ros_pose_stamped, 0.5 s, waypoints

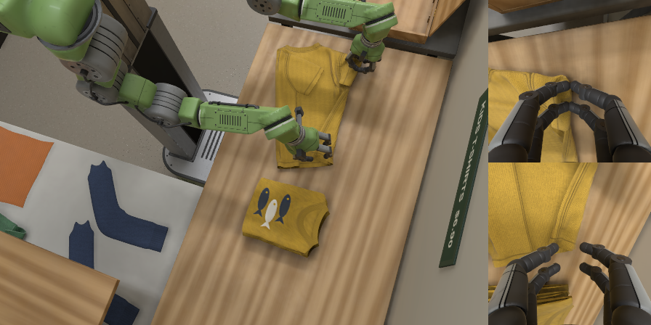R 540 -135 882, 35 13 -93, 87 32 37, 31, tips 19 -24 147, 18 23 147, -18 24 147, -18 -24 146. L 580 199 830, -11 1 -99, 98 -15 -11, 0, tips 18 8 144, 18 -7 143, -18 -5 143, -18 4 143. Base. Camera 657 -511 2052, -25 23 -94, 93 33 -17
right_pose: {position: {x: 0.5402, y: -0.1351, z: 0.8815}, orientation: {x: 0.561, y: 0.806, z: 0.155, w: 0.109}}
right_gripper: {position: 0.0311}
right_thumb: {thumb_x: 0.0185, thumb_y: -0.0237, thumb_z: 0.1468}
right_index: {index_x: 0.0184, index_y: 0.0234, index_z: 0.1465}
right_middle: {middle_x: -0.0184, middle_y: 0.0237, middle_z: 0.1465}
right_ring: {ring_x: -0.0184, ring_y: -0.0237, ring_z: 0.1465}
left_pose: {position: {x: 0.5804, y: 0.1993, z: 0.8296}, orientation: {x: -0.758, y: -0.650, z: 0.036, w: 0.040}}
left_gripper: {position: 0.0000}
left_thumb: {thumb_x: 0.0184, thumb_y: 0.0075, thumb_z: 0.1442}
left_index: {index_x: 0.0184, index_y: -0.0067, index_z: 0.1435}
left_middle: {middle_x: -0.0184, middle_y: -0.0051, middle_z: 0.1429}
left_ring: {ring_x: -0.0184, ring_y: 0.0041, ring_z: 0.1427}
base: {forward: 0.0000, left: 0.0000, turn_left: 0.000}

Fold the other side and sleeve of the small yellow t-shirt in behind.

right_pose: {position: {x: 0.5402, y: -0.1352, z: 0.8813}, orientation: {x: 0.561, y: 0.806, z: 0.155, w: 0.110}}
right_gripper: {position: 0.0308}
right_thumb: {thumb_x: 0.0185, thumb_y: -0.0238, thumb_z: 0.1468}
right_index: {index_x: 0.0184, index_y: 0.0235, index_z: 0.1465}
right_middle: {middle_x: -0.0184, middle_y: 0.0238, middle_z: 0.1465}
right_ring: {ring_x: -0.0184, ring_y: -0.0238, ring_z: 0.1464}
left_pose: {position: {x: 0.5836, y: 0.2002, z: 0.8231}, orientation: {x: -0.764, y: -0.643, z: 0.036, w: 0.041}}
left_thumb: {thumb_x: 0.0185, thumb_y: -0.0173, thumb_z: 0.1285}
left_index: {index_x: 0.0184, index_y: 0.0269, index_z: 0.1196}
left_middle: {middle_x: -0.0184, middle_y: 0.0270, middle_z: 0.1195}
left_ring: {ring_x: -0.0184, ring_y: -0.0272, ring_z: 0.1196}
base: {forward: 0.0001, left: -0.0001, turn_left: 0.000}
